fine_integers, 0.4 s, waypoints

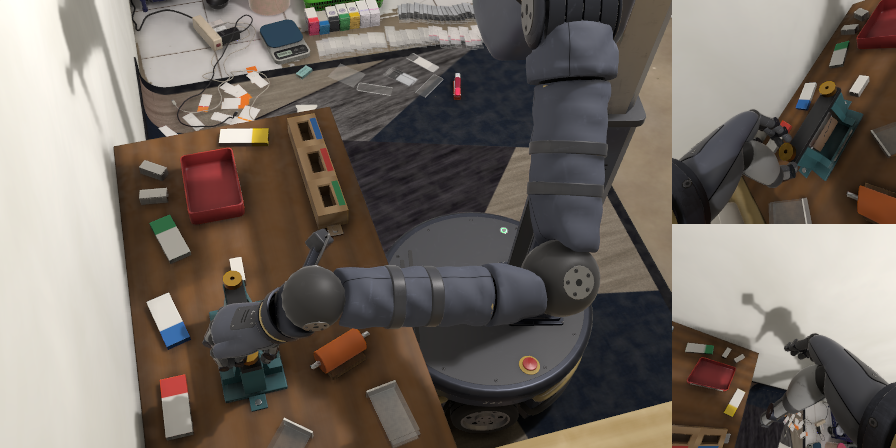R 541 6 403, 0 0 -100, 100 0 0, 96, tips 15 -12 123, 21 106 124, 4 106 125, -13 107 122, -28 104 102. L 480 492 110, -1 1 -100, -97 24 1, 32, tips 15 -23 124, 24 -70 126, 6 -71 125, -10 -40 65, -22 -40 57. Camera 360 993 1029, 0 -62 -79, -100 1 -1
54133,601,40326,22205,22216,0,9600,1493,-1202,12307,2112,10563,12425,394,10632,12533,-1255,10667,12163,-2816,10435,10223,48023,49213,10950,19350,-24679,-202,3237,1520,-2303,12419,2422,-7024,12559,644,-7057,12521,-978,-4005,6496,-2180,-4008,5726

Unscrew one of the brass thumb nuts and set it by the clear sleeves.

54191,576,40305,22207,22218,-6,9600,1492,-1200,12307,2112,10562,12425,393,10631,12533,-1256,10666,12164,-2816,10434,10224,48082,49180,10919,7772,-30440,-32,2662,1525,-2735,12424,2322,-6525,12559,644,-6658,12521,-982,-4006,6515,-2072,-3886,5991
